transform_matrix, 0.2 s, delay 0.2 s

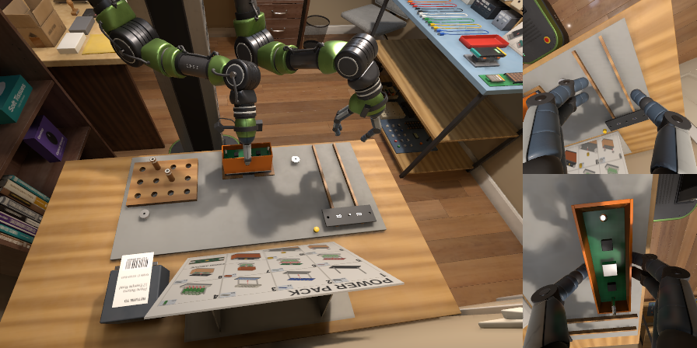R 444 237 100, -2 0 -100, -100 0 2, 50, tips 0 -34 145, 12 33 146, -12 33 147. L 451 559 164, 0 0 -100, 51 86 0, 59, tips 0 39 145, 12 -38 147, -12 -38 147. Base. Camera 908 209 688, -54 9 -84, 12 99 3
right matrix: 0.001 -1.000 -0.023 0.444 -1.000 -0.001 0.000 0.237 -0.001 0.023 -1.000 0.100; gripper: 0.050; thumb: 0.000 -0.034 0.145; index: 0.012 0.033 0.146; middle: -0.012 0.033 0.147
left matrix: -0.861 0.509 -0.003 0.451 0.509 0.861 0.001 0.559 0.003 0.000 -1.000 0.164; gripper: 0.059; thumb: 0.000 0.039 0.145; index: 0.012 -0.038 0.147; middle: -0.012 -0.038 0.147
base: 0.000 0.000 0.000

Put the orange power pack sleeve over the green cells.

right matrix: 0.001 -1.000 -0.022 0.444 -1.000 -0.001 0.003 0.237 -0.003 0.022 -1.000 0.091; gripper: 0.052; thumb: 0.000 -0.036 0.145; index: 0.012 0.035 0.146; middle: -0.012 0.035 0.147
left gripper: 0.060
